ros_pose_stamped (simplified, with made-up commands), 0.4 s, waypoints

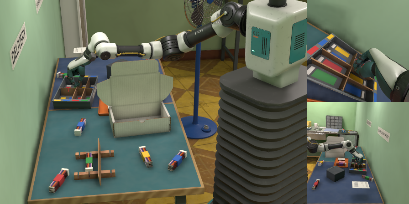R 500 -665 55, 4 -4 -100, 78 -63 6, 0, tips 15 42 123, 24 51 125, 7 52 125, -10 42 58, -22 41 52. Base. Camera 1311 976 881, -54 -71 -46, -80 61 -1
pose: {position: {x: 0.4998, y: -0.6652, z: 0.0548}, orientation: {x: 0.902, y: 0.431, z: 0.012, w: 0.026}}
gripper: {position: 0.0000}
thumb: {thumb_x: 0.0148, thumb_y: 0.0425, thumb_z: 0.1234}
index: {index_x: 0.0236, index_y: 0.0510, index_z: 0.1247}
middle: {middle_x: 0.0065, middle_y: 0.0518, middle_z: 0.1245}
ring: {ring_x: -0.0097, ring_y: 0.0418, ring_z: 0.0583}
little: {little_x: -0.0219, little_y: 0.0409, little_z: 0.0518}
base: {forward: 0.0000, left: 0.0000, turn_left: 0.000}

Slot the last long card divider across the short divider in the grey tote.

pose: {position: {x: 0.5647, y: -0.6150, z: 0.1665}, orientation: {x: 0.904, y: 0.425, z: 0.033, w: -0.021}}
gripper: {position: 0.0158}
thumb: {thumb_x: 0.0148, thumb_y: 0.0316, thumb_z: 0.1246}
index: {index_x: 0.0240, index_y: 0.0622, index_z: 0.1257}
middle: {middle_x: 0.0065, middle_y: 0.0625, middle_z: 0.1251}
ring: {ring_x: -0.0097, ring_y: 0.0401, ring_z: 0.0662}
little: {little_x: -0.0212, little_y: 0.0394, little_z: 0.0580}
base: {forward: 0.0001, left: 0.0001, turn_left: 0.000}
